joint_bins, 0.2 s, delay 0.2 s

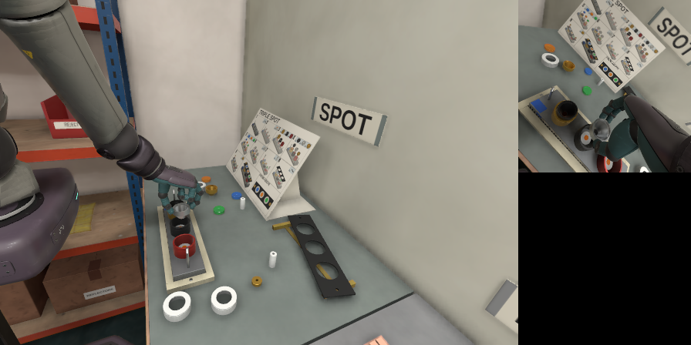R joints 49 35 62 147 39 -33 -59, 372 76 109, 3 1 -100, 97 25 3, 37, tips 15 20 124, 23 72 125, 6 72 125, -10 43 56, -22 42 51. Torso joints 701. Base. Camera 320 -479 472, 40 81 -43, 91 -40 7

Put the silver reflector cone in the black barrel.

128 127 129 128 129 128 128 59 128 128 128 128 128 128 128 128 128 128 128 128 128 128 128 128 128 128 128
